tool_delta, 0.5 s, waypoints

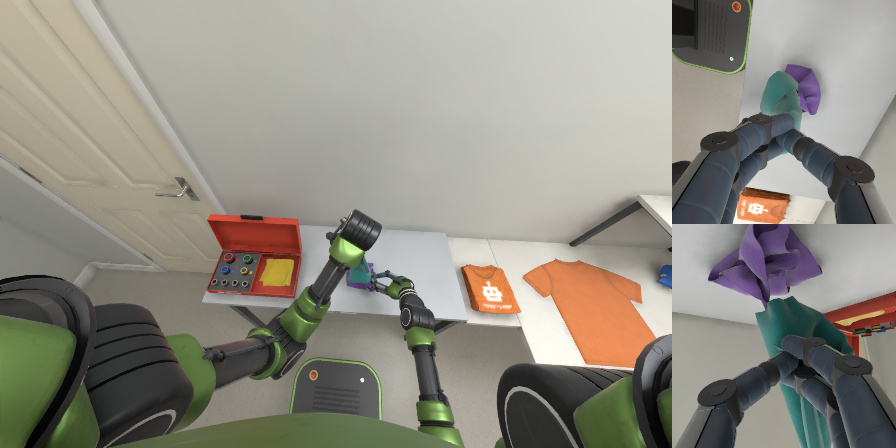R 149 814 344, -61 53 59, -69 0 -72, 0, tips 0 3 143, 12 7 149, -12 -3 144. L 64 640 356, 6 100 -1, -7 1 100, 0, tips 0 2 145, 12 0 146, -12 -4 148. Base. Camera 951, 0 81 59, 100 0 0

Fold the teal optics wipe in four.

R501500500500501500531t500469503i500518497m500525503 L500500499500500500500t500480489i500515492m500520490 B500500500
